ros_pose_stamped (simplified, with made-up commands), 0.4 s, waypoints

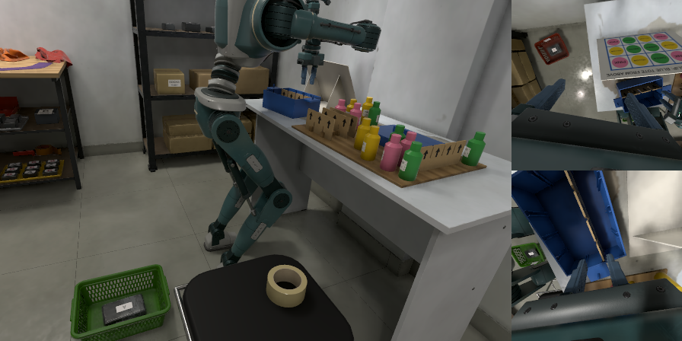R 334 46 899, 0 1 -100, 99 11 0, 36. L 482 351 1108, 1 -1 -100, -26 -97 0, 110. Base. Camera -398 -1198 1119, 35 83 -43, 93 -35 7
right_pose: {position: {x: 0.3340, y: 0.0461, z: 0.8991}, orientation: {x: -0.666, y: -0.746, z: -0.003, w: 0.003}}
right_gripper: {position: 0.0362}
left_pose: {position: {x: 0.4823, y: 0.3515, z: 1.1079}, orientation: {x: 0.992, y: -0.129, z: 0.006, w: 0.002}}
left_gripper: {position: 0.1100}
base: {forward: 0.0000, left: 0.0000, turn_left: 0.000}

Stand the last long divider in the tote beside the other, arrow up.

right_pose: {position: {x: 0.3638, y: -0.1216, z: 0.8996}, orientation: {x: -0.799, y: -0.601, z: 0.002, w: 0.000}}
left_pose: {position: {x: 0.4823, y: 0.3513, z: 1.1081}, orientation: {x: 0.992, y: -0.129, z: 0.006, w: 0.001}}
